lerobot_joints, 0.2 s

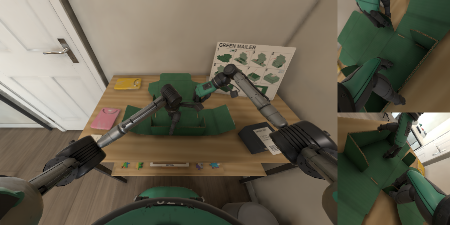R joints 55 29 -39 64 81 -82 -85, 578 -167 54, 17 2 -98, -14 99 -1, 0, tips 16 40 124, 21 53 126, 5 52 124, -12 49 122, -28 49 109. L joints 44 12 -54 97 30 -98 39, 427 -22 39, -36 13 -93, -88 28 38, 96, tips 15 11 122, 21 -106 124, 4 -107 125, -13 -106 121, -28 -104 102. Torso joints 270. Base. Head 1 45. Camera 120 2 518, 63 1 -77, 1 -100 0
{"right_j1.pos": 54.9, "right_j2.pos": 28.7, "right_j3.pos": -38.9, "right_j4.pos": 64.0, "right_j5.pos": 81.5, "right_j6.pos": -81.7, "right_j7.pos": -85.4, "right_grip.pos": 0, "right_thumb_x.pos": 16.0, "right_thumb_y.pos": 40.0, "right_thumb_z.pos": 123.6, "right_index_x.pos": 21.2, "right_index_y.pos": 52.6, "right_index_z.pos": 126.0, "right_middle_x.pos": 4.9, "right_middle_y.pos": 51.5, "right_middle_z.pos": 124.1, "right_ring_x.pos": -12.0, "right_ring_y.pos": 48.8, "right_ring_z.pos": 122.0, "right_little_x.pos": -28.1, "right_little_y.pos": 49.3, "right_little_z.pos": 109.3, "left_j1.pos": 44.1, "left_j2.pos": 12.4, "left_j3.pos": -54.3, "left_j4.pos": 97.5, "left_j5.pos": 29.5, "left_j6.pos": -98.0, "left_j7.pos": 38.9, "left_grip.pos": 100, "left_thumb_x.pos": 14.9, "left_thumb_y.pos": 11.5, "left_thumb_z.pos": 122.4, "left_index_x.pos": 20.8, "left_index_y.pos": -106.0, "left_index_z.pos": 124.1, "left_middle_x.pos": 4.3, "left_middle_y.pos": -106.6, "left_middle_z.pos": 125.0, "left_ring_x.pos": -12.8, "left_ring_y.pos": -106.5, "left_ring_z.pos": 121.4, "left_little_x.pos": -28.3, "left_little_y.pos": -104.3, "left_little_z.pos": 102.3, "t1.pos": 269.7, "forward.pos": 0.0, "left.pos": 0.0, "turn_left.pos": 0.0, "pan.pos": 0.7, "tilt.pos": 45.2}

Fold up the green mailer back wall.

{"right_j1.pos": 47.5, "right_j2.pos": 34.9, "right_j3.pos": -37.3, "right_j4.pos": 78.0, "right_j5.pos": 80.0, "right_j6.pos": -73.5, "right_j7.pos": -84.4, "right_grip.pos": 0, "right_thumb_x.pos": 19.8, "right_thumb_y.pos": 71.5, "right_thumb_z.pos": 106.7, "right_index_x.pos": 18.8, "right_index_y.pos": 30.0, "right_index_z.pos": 114.7, "right_middle_x.pos": 5.0, "right_middle_y.pos": 45.3, "right_middle_z.pos": 120.9, "right_ring_x.pos": -11.8, "right_ring_y.pos": 42.6, "right_ring_z.pos": 118.6, "right_little_x.pos": -28.0, "right_little_y.pos": 49.2, "right_little_z.pos": 109.3, "left_j1.pos": 44.1, "left_j2.pos": 11.8, "left_j3.pos": -54.2, "left_j4.pos": 94.3, "left_j5.pos": 31.0, "left_j6.pos": -98.0, "left_j7.pos": 37.6, "left_grip.pos": 100, "left_thumb_x.pos": 11.0, "left_thumb_y.pos": 7.1, "left_thumb_z.pos": 122.9, "left_index_x.pos": 20.8, "left_index_y.pos": -106.1, "left_index_z.pos": 124.3, "left_middle_x.pos": 5.8, "left_middle_y.pos": -113.7, "left_middle_z.pos": 124.5, "left_ring_x.pos": -12.6, "left_ring_y.pos": -106.2, "left_ring_z.pos": 121.4, "left_little_x.pos": -28.1, "left_little_y.pos": -104.0, "left_little_z.pos": 102.1, "t1.pos": 269.5, "forward.pos": 0.0, "left.pos": 0.1, "turn_left.pos": 0.0, "pan.pos": 0.5, "tilt.pos": 45.2}
